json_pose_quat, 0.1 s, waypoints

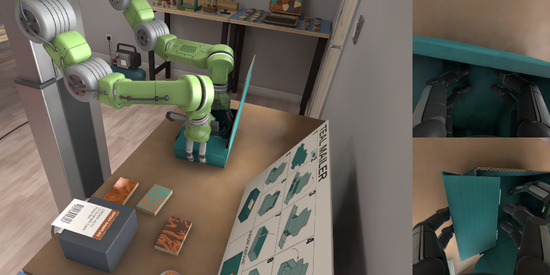R 494 -116 69, -4 47 -88, -8 88 47, 86, tips 18 -54 147, 18 48 147, -18 46 146, -18 -51 147. L 481 50 18, 0 0 -100, 97 25 0, 42, tips 18 30 147, 18 -28 146, -18 -27 146, -18 28 146. Base. Camera 708 -793 593, -24 78 -58, 94 33 6
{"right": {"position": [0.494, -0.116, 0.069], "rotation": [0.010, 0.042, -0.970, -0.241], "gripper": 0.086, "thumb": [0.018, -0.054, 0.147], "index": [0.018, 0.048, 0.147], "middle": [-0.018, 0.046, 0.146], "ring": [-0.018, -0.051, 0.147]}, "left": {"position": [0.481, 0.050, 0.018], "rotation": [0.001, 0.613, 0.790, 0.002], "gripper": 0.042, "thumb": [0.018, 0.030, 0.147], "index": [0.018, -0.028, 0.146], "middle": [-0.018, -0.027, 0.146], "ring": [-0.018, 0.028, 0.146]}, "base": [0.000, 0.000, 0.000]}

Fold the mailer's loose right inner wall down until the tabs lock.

{"right": {"position": [0.495, -0.107, 0.069], "rotation": [0.004, 0.043, -0.970, -0.237], "gripper": 0.070, "thumb": [0.018, -0.046, 0.147], "index": [0.018, 0.037, 0.137], "middle": [-0.018, 0.036, 0.136], "ring": [-0.018, -0.055, 0.147]}, "left": {"position": [0.478, 0.051, 0.008], "rotation": [-0.005, 0.609, 0.793, 0.002], "gripper": 0.049, "thumb": [0.018, 0.029, 0.147], "index": [0.018, -0.035, 0.148], "middle": [-0.018, -0.034, 0.148], "ring": [-0.018, 0.035, 0.148]}}
